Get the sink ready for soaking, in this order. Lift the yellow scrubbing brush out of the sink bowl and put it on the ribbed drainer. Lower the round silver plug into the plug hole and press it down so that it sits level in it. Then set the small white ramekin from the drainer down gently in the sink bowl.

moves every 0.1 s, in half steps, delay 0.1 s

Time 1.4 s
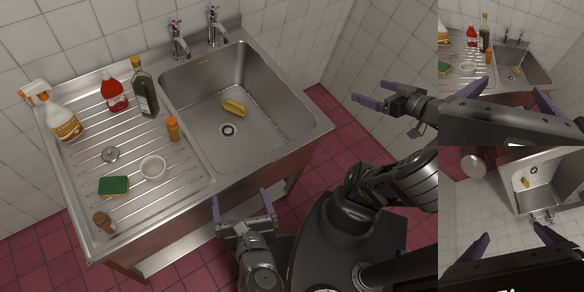C560 R620683414458550576412498452110e595618307 L516682323489550586598493517110e574622202

hold
R500500500506494491500
R500500500512486478500
R500500500521474461500
R500498500532462443500
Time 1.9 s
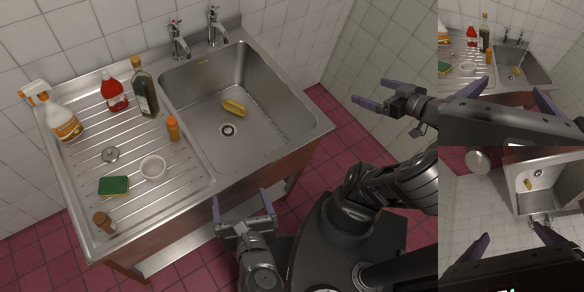C560 R620683414458550576417511446110e595618305 L516682323489550586598493517110e574622202

R500500500540456434500e522508475
R500500500540454430500e508502491
R500500500538454429500e500500500
R500500502538454429500e500500500
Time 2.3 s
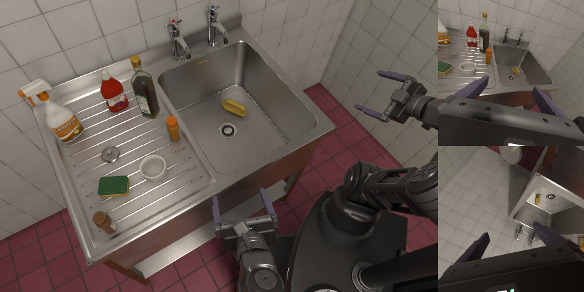C560 R621683414458550576457562435110e599619301 L516682323489550586598493517110e574622202

R500500502540454430500e502500500
R500498500540452430500e500500500
R500500500537456435500e498500502
R500500500532464444460e500500498
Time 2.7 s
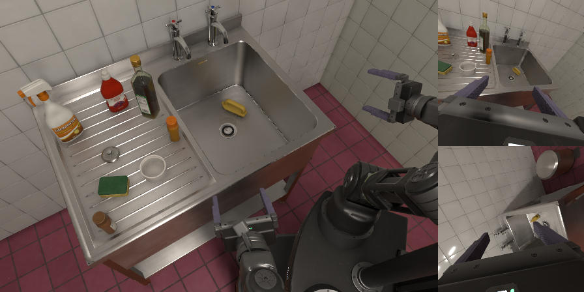C560 R620683414457550576519587454110e600619301 L516682323489550586598493517110e574622202

R489506514521472457460e505494509
R474514534511478469460e516488523
R461524552502480478460e532484538
R454530559497476479461e540480551
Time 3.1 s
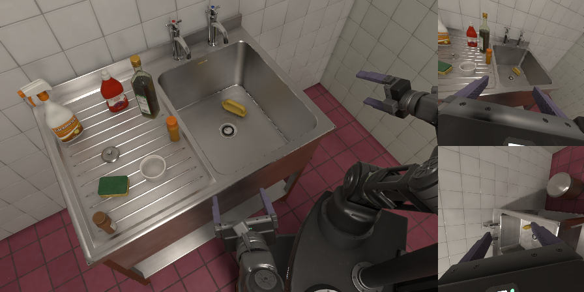C560 R617686419457552574552581473094e601618304 L516682323489550586598493517110e574622202

R448534556497474479500e541480560
R445538552497472479500e534482564
R443540547496472477500
R442544545496474477500
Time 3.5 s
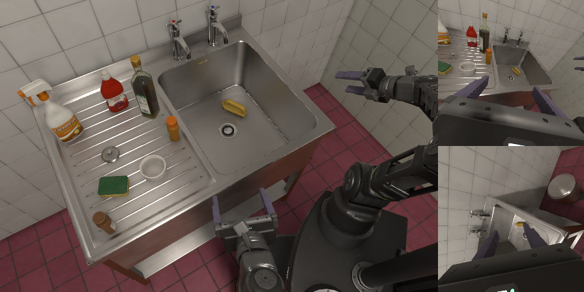C560 R605694431452561562569571483060e610614317 L516682323489550586598493517110e574622202

R438548542496476475500
R436552540496476475500
R436554540498476473500
R435556540502476474500
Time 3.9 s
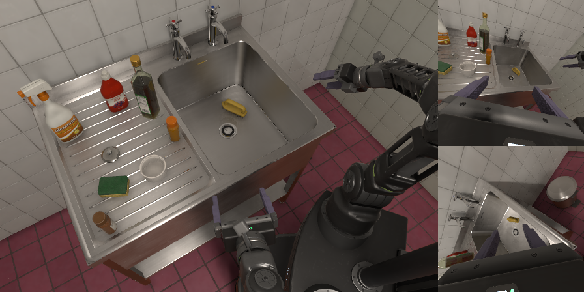C560 R592705440453573551583556496060e613612332 L516682323489550586598493517110e574622202

R433560539505478472500
R433562537505478472500
R431564535507478473500
R431568535511478473500
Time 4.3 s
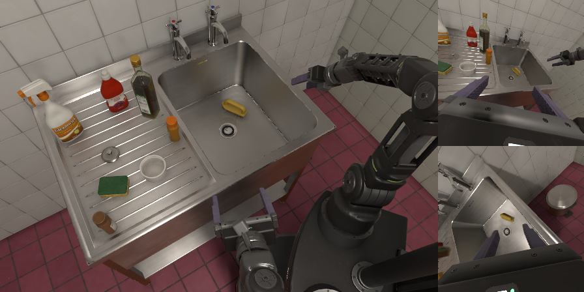C560 R577718449461580545592537514060e614613349 L516682323489550586598493517110e574622202

R442558529510482477500
R458542521509488485500
R467530517508490489500
R469528515506490489500
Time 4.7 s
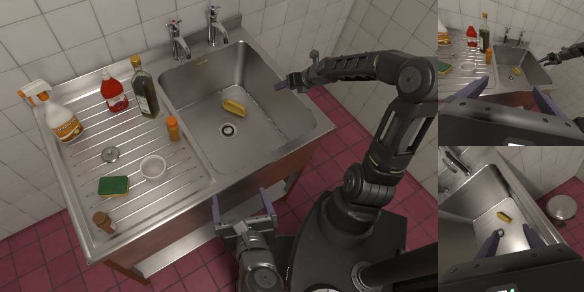C560 R565730455467583545594522527060e612618364 L516682323489550586598493517110e574622202

R469530515506490489500
R465534516508488489500
R462540518508486489500
R462542520508486487500
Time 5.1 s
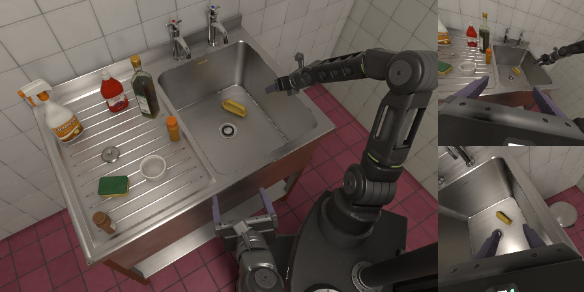C560 R558738459470583546592512537060e611622373 L516682323489550586598493517110e574622202

R456550523511482486500
R447560528513478484500
R442570533513474482500
R439570536514472480500
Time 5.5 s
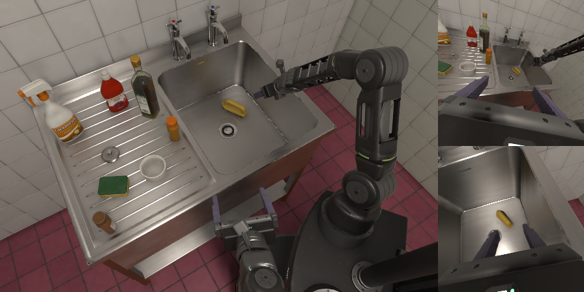C560 R547751464473583548586499551060e597629383 L516682323489550586598493517110e574622202

R441572537514472480500
R443574537511472482500
R449574538509472483500
R462572534507474485500
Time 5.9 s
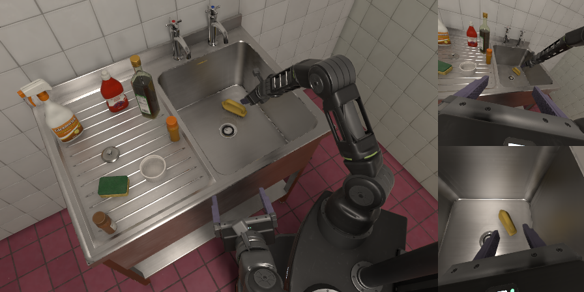C560 R534768472474583549572482567060e575643389 L515682323489550586598493517110e575622202

R464570531506476487500
R470564533506478487500e539582559
R476556533504480488500e553582558
R489536531501486492500e536562537
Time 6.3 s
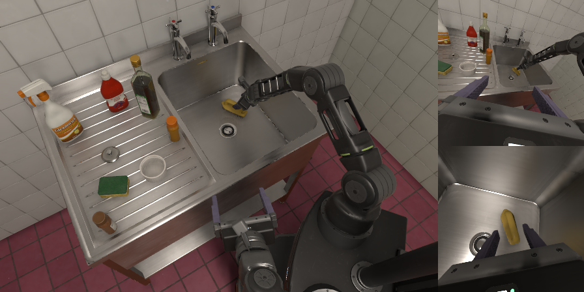C560 R526784479475584548556472578060e576661401 L516682323489550586598493517110e575622202

R493522517501490496500e517540519
R499508508
hold
R502496500500500500500
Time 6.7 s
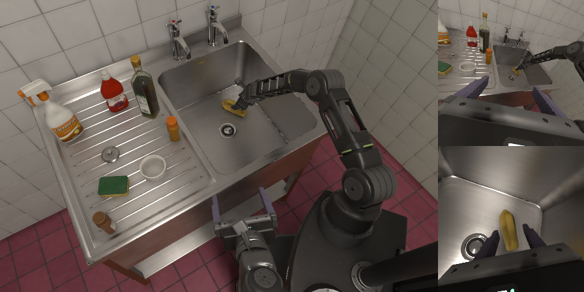C560 R524789482474585546550471581060e581671406 L516682323489550586598493517110e574622202

hold
hold
R498506502
R495516507
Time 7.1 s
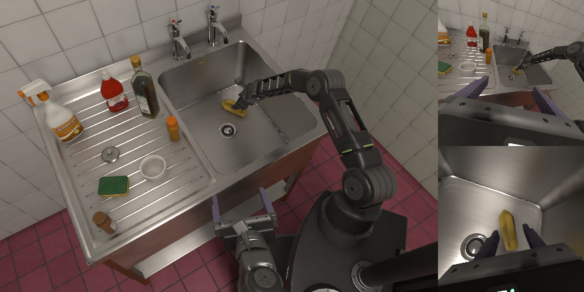C560 R524789483475585546550471582060e582671406 L516682323489550586598493517110e574622202

R494524513
R493528517
R493530517
R491526515
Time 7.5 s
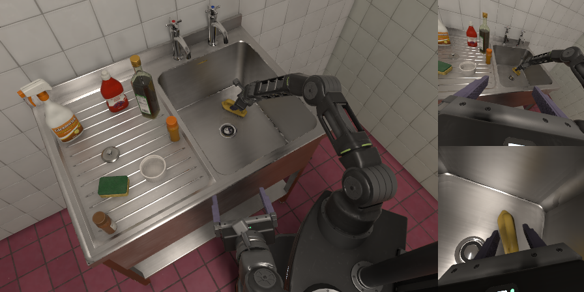C560 R523795486475585546550471582060e582679408 L516682323489550586598493517110e574622202

R494520513
R496514510
R495506503
hold
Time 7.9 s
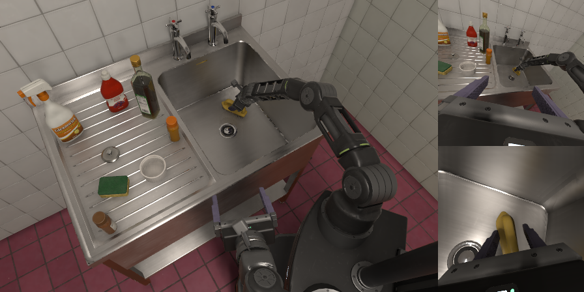C560 R521800489475585546550471582060e581687408 L516682323489550586598493517110e574622202

hold
R502496498502500500460
R502496498502500500460
R500496498500500500460
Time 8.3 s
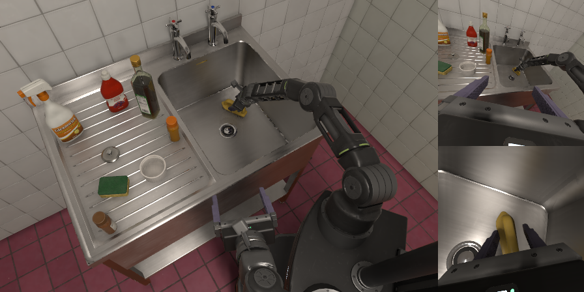C560 R521800489475585547550470581060e581687408 L516682323489550586598493517110e574622202

hold
R500498498500500500460
R502498500500500500460
R500496500500500500464
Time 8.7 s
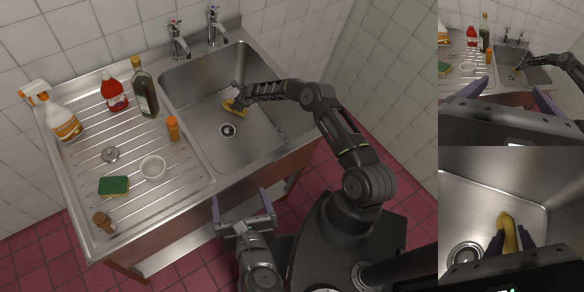C560 R521800489475585546550470581032e581687408 L516682323489550586598493517110e574622202

hold
hold
hold
hold
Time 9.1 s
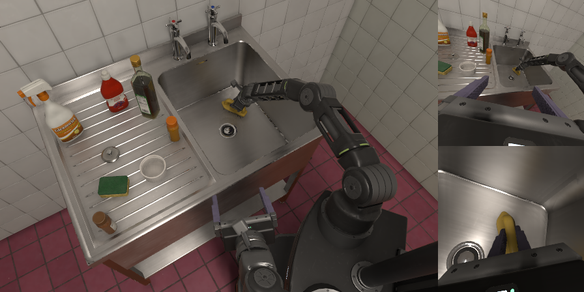C560 R521800489475585546550471581023e581688408 L516682323489550586598493517110e574622202

hold
hold
R502486498
R502472498
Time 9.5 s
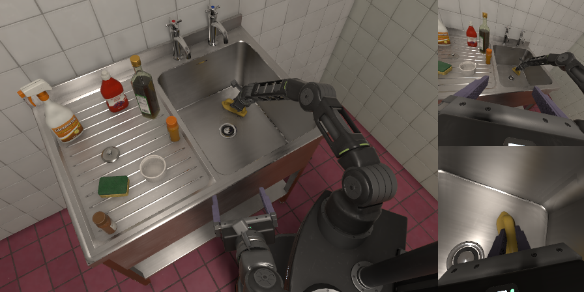C560 R521800489475585546550471582023e581688408 L516682323489550586598493517110e574622202

R500456498
R501446496
R500440498
R500444498
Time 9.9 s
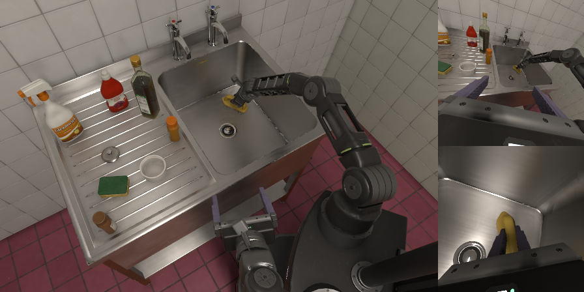C560 R521790489475585546550470581023e582680408 L516682323489550586598493517110e574622202

R500456498
R500470498
R502484498
hold
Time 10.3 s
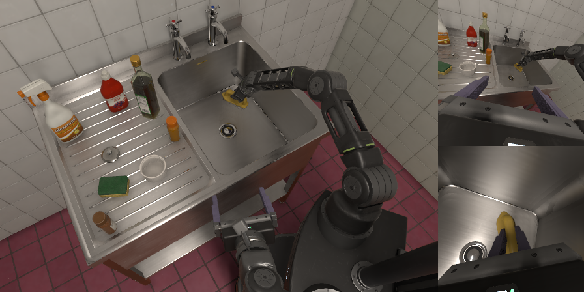C560 R521782489475585546550470581023e584674408 L516682323489550586598493517110e574622202

hold
hold
hold
hold
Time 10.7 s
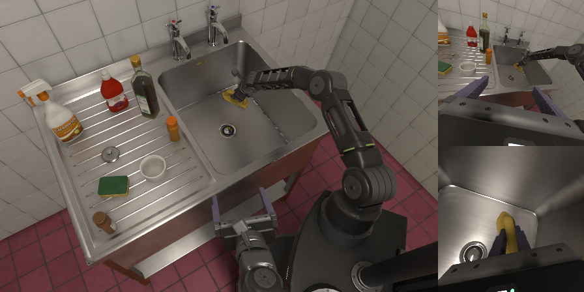C560 R521782489475585546550471582023e584673407 L516682323489550586598493517110e574622202

R503494496
R503492496
hold
R500496498
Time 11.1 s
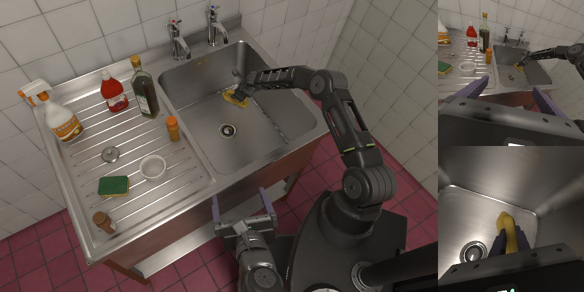C560 R521782489475585546550471582023e585673407 L516682323489550586598493517110e574622202

hold
R501494496
R498486488502496500500
R492476474500490500500
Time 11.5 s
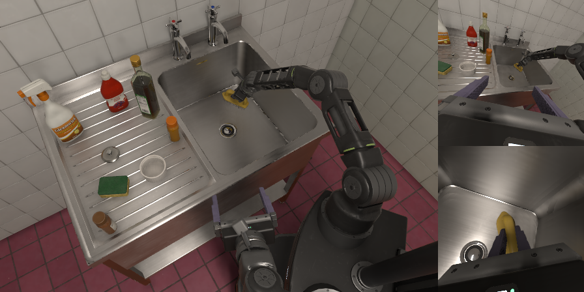C560 R521781488475585546550470582023e584673407 L516682323489550586598493517110e574622202

R487462457500482500500
R485448445500476500500e534450493
R481436432500470500500
R480428424500466500500
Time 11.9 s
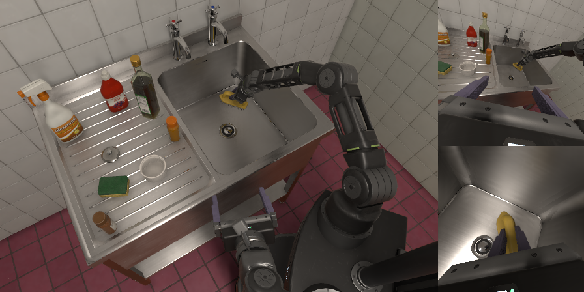C560 R518773479468585542537470588023e588664406 L516682323489550586598493517110e574622202

R481424418498466502500
R481424418498466502500
R483424418500466500500
R484426416500468500500
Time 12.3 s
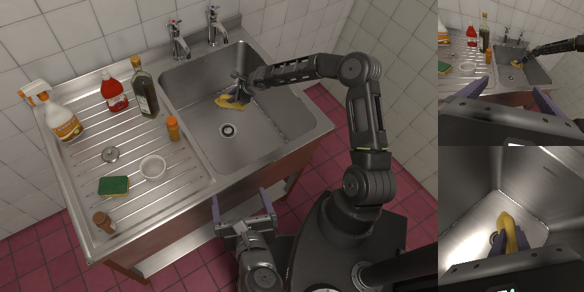C560 R514757462458585533514470595023e598651402 L516682323489550586598493517110e574622202

R482426414500470500500
R482428414498470500500
R482430414498470500500
R480432413500470500500e532474477
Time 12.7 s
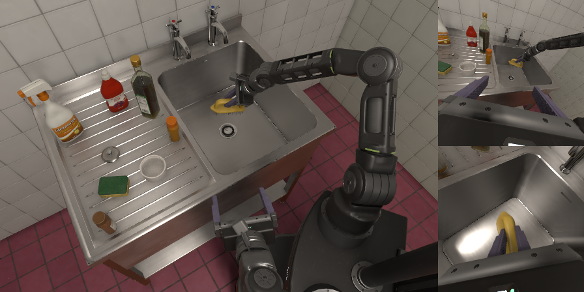C560 R509739441451585521489470595023e607639394 L516682323489550586598493517110e574622202

R478432411500472500500e526476476
R478434411498472502500e518476475
R475438409498472502500e513476474
R473442408498474500500e508478477
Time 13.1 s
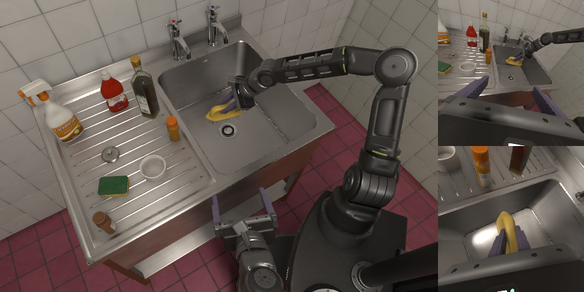C560 R505727425448585512472470591023e611634389 L516682323489550586598493517110e574622202

R471444406500476500500e501482480
R469448406500476502500e499484482
R465456405500476502500
R462462402498476500500
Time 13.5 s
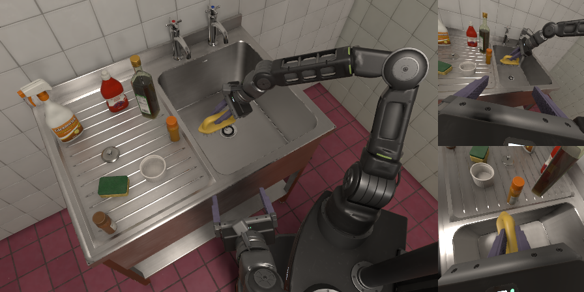C560 R498716404447585502456470585023e612629384 L516682323489550586598493517110e574622202

R457470404498478500500
R453478405500480502500
R449490404500480502500
R445500406500480500500
